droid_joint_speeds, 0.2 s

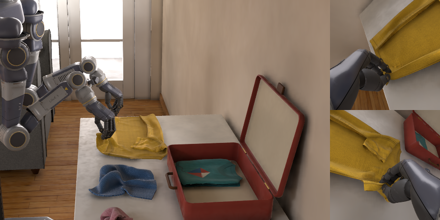R joints -28 0 -1 119 -23 -94 38, 385 -109 62, -6 1 -100, 96 -27 -6, 0, tips 13 48 120, 22 56 125, 3 59 125, -12 52 122, -28 54 109. L joints 65 -1 -67 115 -3 -82 3, 421 186 41, -7 0 -100, -100 -3 7, 0, tips 17 -48 122, 24 -59 127, 3 -52 124, -13 -49 122, -28 -51 109. Torso joints 551. Base. Camera 420 -1970 858, 10 93 -35, 99 -10 2

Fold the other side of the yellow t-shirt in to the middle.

[0.18, 0.40, 0.16, -0.23, 0.35, -0.13, -0.55, 1.00, 0.000, 0.000, 0.000, 0.000, 0.000, 0.000, 0.000, 0.000, 0.000, 0.000, 0.000, 0.000, 0.000, 0.000, 0.000, -0.22, 0.61, -0.12, -0.14, 0.32, -0.27, 0.54, 1.00, 0.000, 0.000, 0.000, 0.000, 0.000, 0.000, 0.000, 0.000, 0.000, 0.000, 0.000, 0.000, 0.000, 0.000, 0.000, 0.000, 0.000, 0.000, 0.00]
